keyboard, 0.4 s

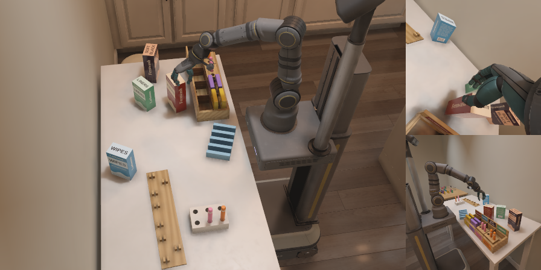R -72 1161 1267, -1 100 0, -99 -1 -15, 27, tips 12 19 104, 18 59 105, 4 59 105. Base. Camera 1373, 0 76 65, 100 -1 0

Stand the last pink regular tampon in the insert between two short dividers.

> a18 r2 s94
